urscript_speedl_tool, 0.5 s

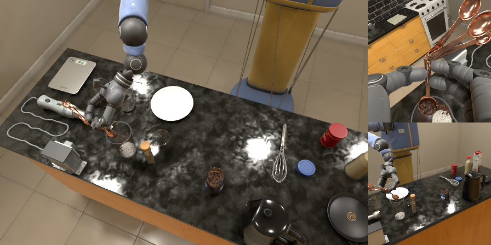R -351 779 463, -63 52 -58, -49 32 81, 4, tips 0 -16 159, 15 10 160, -15 10 161. Camera 1032, -3 86 51, 100 4 0

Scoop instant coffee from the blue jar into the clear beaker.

speedl(in_tool([-0.015, 0.017, -0.046, 0.44, 0.52, 0.10]), a=5)
rq_move(255)
set_thumb([0.000, 0.000, 0.000])
set_index([0.000, 0.000, 0.000])
set_middle([0.000, 0.000, 0.000])
